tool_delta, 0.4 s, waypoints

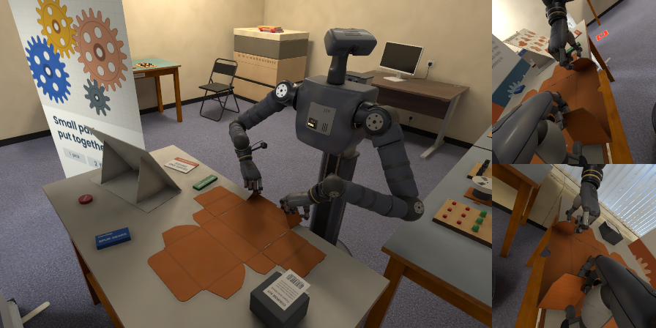R 57 712 1030, 3 99 -9, 39 -10 -91, 29, tips 16 16 107, 16 78 107, 6 44 80, -10 41 65, -22 40 58. L 202 712 877, -10 99 5, 89 11 -45, 30, tips 16 -16 107, 16 -78 108, 5 -44 80, -10 -41 64, -21 -39 59. Base. Camera 1559, 1 49 87, 100 -3 0

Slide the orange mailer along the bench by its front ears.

R500500483499501500499t500499500i500500500m499500497r500500500l501500501 L500500482500500501501t500500500i500500500m501500497r500501502l500500500 B500500500
